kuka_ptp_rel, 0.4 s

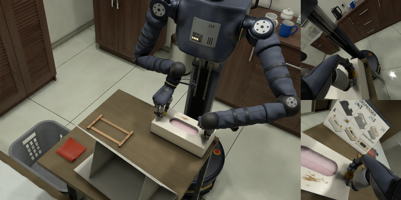R joints 2 20 -57 131 -23 -102 66, 330 -73 878, 0 0 -100, 97 -24 0, 23, tips 15 27 124, 23 65 125, 6 65 125, -10 43 56, -22 42 51. L joints 55 40 -80 98 97 -93 -110, 358 160 876, 0 0 -100, 97 23 0, 23, tips 15 -28 124, 24 -66 125, 6 -65 125, -10 -43 56, -22 -42 50. Torso joints 778. Base. Camera 1347 292 1974, -67 -29 -69, -44 90 5

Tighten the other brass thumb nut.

R: PTP_REL {A1 12.04, A2 21.13, A3 -2.97, A4 2.11, A5 35.61, A6 32.26, A7 -31.08}
R: GRIP(29.7)
R: SET_thumb({thumb_x -0.7, thumb_y -5.6, thumb_z 0.9})
R: SET_index({index_x 0.0, index_y 3.2, index_z 0.0})
R: SET_middle({middle_x -0.1, middle_y 4.5, middle_z 0.3})
L: PTP_REL {A1 -9.80, A2 14.12, A3 7.48, A4 10.77, A5 -2.32, A6 28.01, A7 36.27}
L: GRIP(29.4)
L: SET_thumb({thumb_x 0.5, thumb_y 6.1, thumb_z 0.7})
L: SET_index({index_x -0.5, index_y -3.4, index_z 0.6})
L: SET_middle({middle_x -0.2, middle_y -4.1, middle_z 0.7})
